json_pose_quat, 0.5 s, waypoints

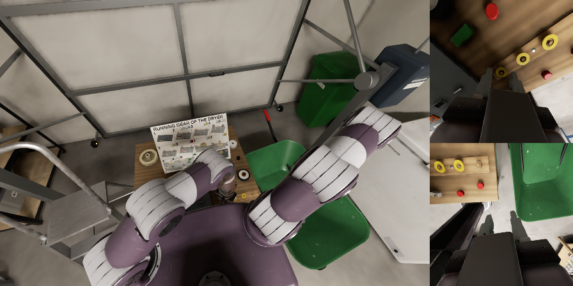R 133 -358 137, 0 0 -100, 13 -99 0, 39. L 242 -134 38, 0 0 -100, -73 -68 0, 40. Base. Camera 11 -21 915, 56 -14 -82, -25 -97 0
{"right": {"position": [0.133, -0.358, 0.137], "rotation": [0.002, -0.998, -0.065, -0.002], "gripper": 0.039}, "left": {"position": [0.242, -0.134, 0.038], "rotation": [0.001, -0.917, 0.399, 0.001], "gripper": 0.040}, "base": [0.000, 0.000, 0.000]}

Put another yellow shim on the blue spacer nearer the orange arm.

{"right": {"position": [0.133, -0.359, 0.137]}, "left": {"position": [0.242, -0.135, 0.025], "rotation": [-0.003, -0.917, 0.399, 0.001], "gripper": 0.018}}
